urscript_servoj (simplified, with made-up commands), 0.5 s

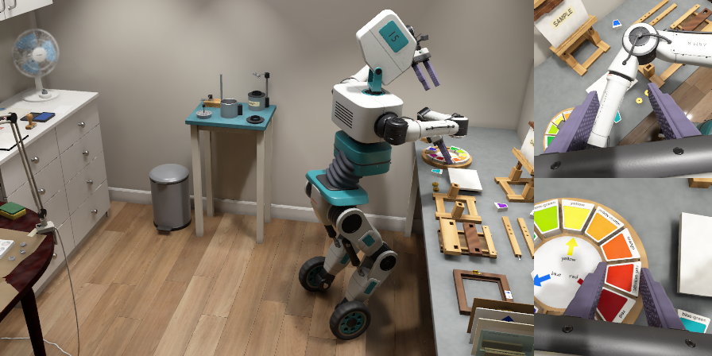R joints 86 0 -101 85 -122 94 117, 524 -4 800, 47 -28 -84, -50 -86 0, 47. L joints 114 23 -53 107 -72 89 32, 335 -43 1202, 27 -58 -77, -91 -42 0, 70. Torso joints 273. Base. Camera -1157 -2072 1958, 30 84 -45, 94 -33 1
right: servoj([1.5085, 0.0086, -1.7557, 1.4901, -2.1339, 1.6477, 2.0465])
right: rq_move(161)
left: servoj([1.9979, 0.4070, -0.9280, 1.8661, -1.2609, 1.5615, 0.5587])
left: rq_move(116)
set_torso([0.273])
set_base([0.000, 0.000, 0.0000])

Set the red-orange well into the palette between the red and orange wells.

right: rq_move(116)
set_base([0.000, 0.000, -0.0002])
